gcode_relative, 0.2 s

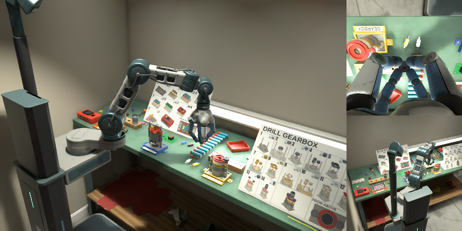R 398 -468 144, 0 1 -100, 72 70 0, 19, tips 0 -19 157, 19 0 157, 0 20 157, -19 0 157. Base. Camera -603 -1081 791, 72 56 -41, 62 -78 1

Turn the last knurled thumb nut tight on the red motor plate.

G91 G1 X-10.8 Y-36.9 Z1.8 A0.0 B0.0 C0.0 S4.8
